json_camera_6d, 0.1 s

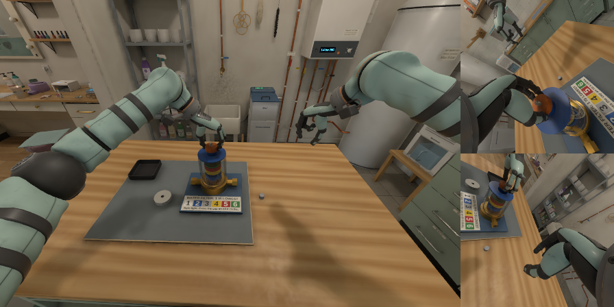R 210 -43 474, 0 80 59, -55 -50 67, 17, tips 12 19 104, 13 59 105, 5 37 62. L -58 -22 531, -1 80 60, -99 6 -10, 27, tips 8 -19 104, 22 -58 105, 4 -59 105. Base. Head 1 28. Camera 486, 0 -81 -59
{"right": {"position": [0.210, -0.043, 0.474], "rotation": [-0.832, 0.329, -0.446, -0.554, -0.495, 0.669], "gripper": 0.017, "thumb": [0.012, 0.019, 0.104], "index": [0.013, 0.059, 0.105], "middle": [0.005, 0.037, 0.062]}, "left": {"position": [-0.058, -0.022, 0.531], "rotation": [0.118, 0.594, -0.796, -0.993, 0.064, -0.099], "gripper": 0.027, "thumb": [0.008, -0.019, 0.104], "index": [0.022, -0.058, 0.105], "middle": [0.004, -0.059, 0.105]}, "base": [0.000, 0.000, 0.000], "head": [0.024, 0.495]}

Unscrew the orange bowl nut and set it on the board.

{"right": {"position": [0.210, -0.042, 0.474], "rotation": [-0.833, 0.329, -0.445, -0.554, -0.495, 0.669], "gripper": 0.017, "thumb": [0.013, 0.019, 0.104], "index": [0.013, 0.060, 0.105], "middle": [0.005, 0.036, 0.063]}, "left": {"position": [-0.057, -0.022, 0.530], "rotation": [0.570, 0.488, -0.661, -0.822, 0.337, -0.460], "gripper": 0.014, "thumb": [0.017, -0.032, 0.101], "index": [0.018, -0.049, 0.103], "middle": [0.004, -0.056, 0.104]}, "base": [0.000, 0.000, 0.000], "head": [0.025, 0.495]}
